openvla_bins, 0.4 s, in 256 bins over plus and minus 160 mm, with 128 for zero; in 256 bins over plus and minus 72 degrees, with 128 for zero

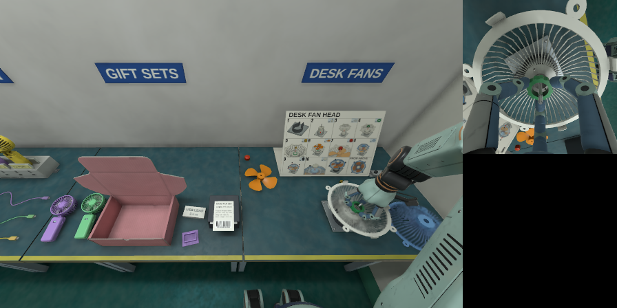R 466 194 625, 0 67 74, -83 41 -37, 36, tips 0 -27 145, 23 13 145, -22 13 145. Base. Camera 708, 0 -67 -74

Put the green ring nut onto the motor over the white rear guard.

127 134 133 128 128 128 39 128 128 128 128 128 128 128 128 128 128 128 128
